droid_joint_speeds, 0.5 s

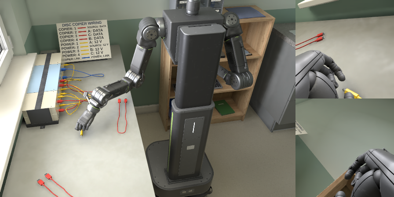R joints -45 8 -6 128 -53 23 41, 334 -105 936, 83 27 -49, 37 40 84, 13, tips 14 21 90, 14 57 91, 6 37 62, -9 34 55, -18 32 51. L joints 8 11 133 105 1 -68 11, -151 606 844, 21 27 -94, 79 -61 0, 12, tips 14 -22 91, 14 -57 92, 5 -36 63, -8 -34 56, -18 -33 51. Torso joints 785. Base. Camera -1160 466 1783, 77 -16 -62, -19 -98 1

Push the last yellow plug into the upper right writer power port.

[0.00, 0.00, -0.01, 0.00, -0.01, -0.01, 0.00, 0.83, 0.000, 0.000, 0.000, 0.000, 0.000, 0.000, 0.000, 0.000, 0.000, 0.000, 0.000, 0.000, 0.000, 0.000, 0.000, 0.26, 0.40, 0.14, 0.37, -0.25, -0.45, -0.40, 0.85, 0.000, 0.000, 0.000, 0.000, 0.000, 0.000, 0.000, 0.000, 0.000, 0.000, 0.000, 0.000, 0.000, 0.000, 0.000, -0.001, 0.000, 0.000, 0.000]
